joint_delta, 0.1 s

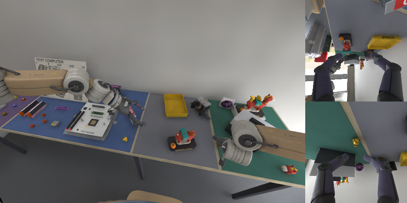R joints 67 31 -100 103 -78 -64 98, 441 -292 81, 58 -27 -77, 42 91 0, 37, tips 0 -27 146, 0 27 146. L joints 87 45 -103 104 -35 4 -14, 441 127 201, 21 -63 -74, 95 31 1, 72, tips 0 45 146, 0 -44 147. Torso joints 589. Base. Camera 98 15 659, 69 13 -71, 18 -98 0

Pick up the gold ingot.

R491499493483531494479501t500500500i500500500 L500500500500500500500501t500500500i500499500
